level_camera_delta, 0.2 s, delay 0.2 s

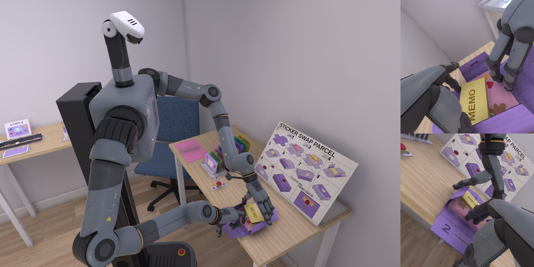R 83 834 667, 17 98 4, 86 -17 48, 95, tips 17 -9 123, 28 100 125, 6 105 124, -13 40 67. L 197 829 737, -2 100 -7, -55 4 83, 96, tips 17 26 116, 33 -143 96, 6 -100 122, -17 -99 121. Base. Camera 852, -2 50 86, 100 5 0

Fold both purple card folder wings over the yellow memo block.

R499502500499500501484t500508500i500494500m500491500r500500500 L490471545488499494500t500506497i500501501m500501502r500500500 B500500500
